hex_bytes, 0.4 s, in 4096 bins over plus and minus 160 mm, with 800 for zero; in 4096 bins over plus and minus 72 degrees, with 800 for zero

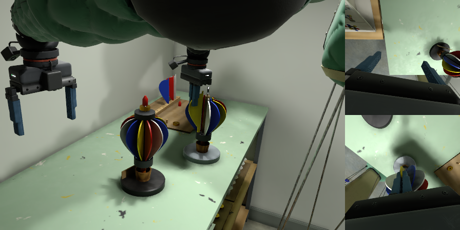R 91 325 991, 0 100 0, -56 0 83, 3. L -253 256 601, 1 100 0, 61 0 80, 110. Base. Camera 547, 2 35 93, 100 -6 0

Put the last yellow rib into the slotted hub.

7BF7F8846800800800FFF800800800800800800000800800800
